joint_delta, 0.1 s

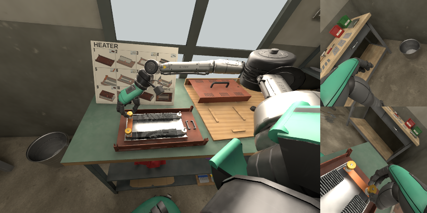R joints 108 63 -108 107 -63 50 133, 473 -165 63, 0 0 -100, 20 98 0, 13, tips 10 34 123, 25 60 124, 6 63 125, -10 43 56, -22 42 51. L joints 88 112 -70 137 68 -76 61, 377 423 167, -1 0 -100, -85 -52 1, 96, tips 15 12 123, 21 -106 124, 4 -106 125, -13 -107 122, -28 -104 102. Torso joints 214. Base. Head -35 37. Camera 140 -51 446, 55 -46 -70, -57 -82 9

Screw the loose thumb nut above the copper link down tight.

R500498500499499501502488t516530486i496487495m500483492r500500500l501499501 L500499500499500500500500 B500500500
